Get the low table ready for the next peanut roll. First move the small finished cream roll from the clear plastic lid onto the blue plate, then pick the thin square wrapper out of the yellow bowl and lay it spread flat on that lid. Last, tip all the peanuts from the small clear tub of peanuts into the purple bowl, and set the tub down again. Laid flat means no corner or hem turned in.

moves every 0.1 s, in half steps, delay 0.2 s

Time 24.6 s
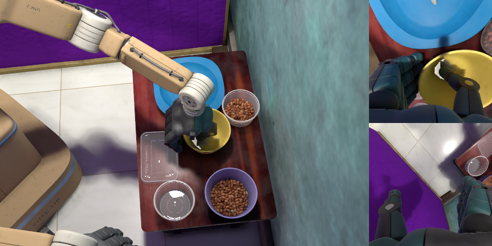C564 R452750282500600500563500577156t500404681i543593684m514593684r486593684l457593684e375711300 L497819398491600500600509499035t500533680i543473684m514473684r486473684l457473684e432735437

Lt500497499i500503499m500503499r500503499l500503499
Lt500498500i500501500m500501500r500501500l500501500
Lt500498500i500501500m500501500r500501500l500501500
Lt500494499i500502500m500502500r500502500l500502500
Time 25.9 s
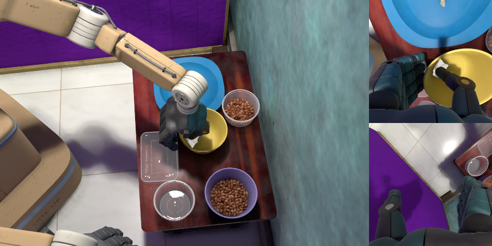C564 R452750282500600501563500577156t500404681i543593684m514593684r486593684l457593684e375711300 L492814398490600500600510499026t500527680i543475683m514475683r486475683l457475683e429735443

L488464500
L488466500
L488468500
L487472502
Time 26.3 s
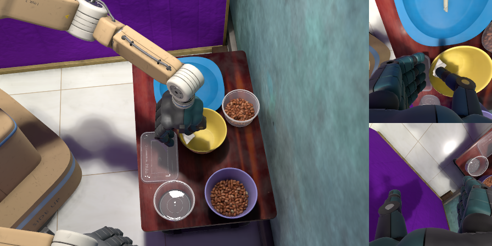C564 R452750282500600501563500577156t500404681i543593684m514593684r486593684l457593684e375711300 L489807398490600500600510499027t500528680i543475683m514475683r486475683l457475683e429734447

L494492501
L500510500
L504520501
L504516501
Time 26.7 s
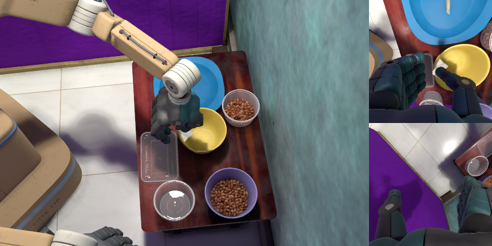C564 R452750282500600500563500577156t500404681i543593684m514593684r486593684l457593684e375711300 L488804398490600500599510499027t500528680i543475683m514475683r486475683l457475683e428734448

L498496500
L490476500
L486470501
L487474502
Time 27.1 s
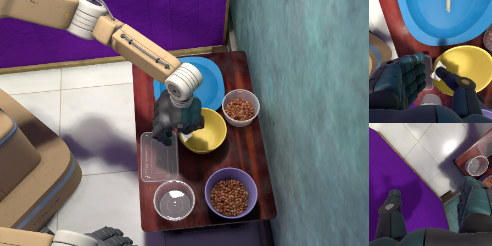C564 R452750282500600500563500577156t500404681i543593684m514593684r486593684l457593684e375711300 L488806398490599500599510499027t500528680i543475683m514475683r486475683l457475683e428734448

L492484500
hold
hold
hold
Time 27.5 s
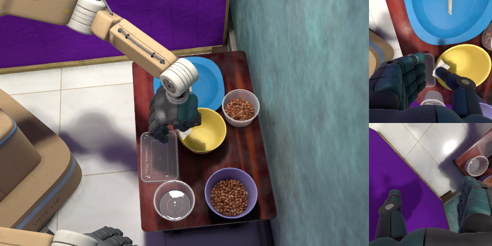C564 R452750282500600501563500577156t500404681i543593684m514593684r486593684l457593684e375711300 L486803399490599500599510499027t500528680i543475683m514475683r486475683l457475683e428733450

Lt500501500i500507501m500507501r500507501l500507501
Li500515495m500515495r500515495l500515495
Li500515495m500515495r500515495l500515495
Li500515494m500515494r500515494l500515494
Li500515493m500515493r500515493l500515493
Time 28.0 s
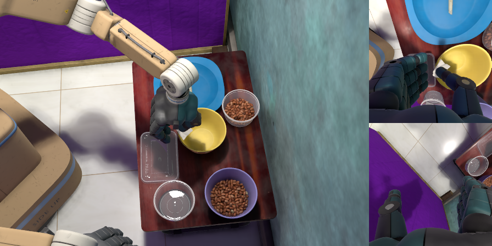C564 R452750282500600500563500577156t500404681i543593684m514593684r486593684l457593684e375711300 L486803398490599500599510499015t500528680i543487680m514487680r486487680l457487680e428733450

Li500514493m500514493r500514493l500514493
Li500511493m500511493r500511493l500511493
hold
hold
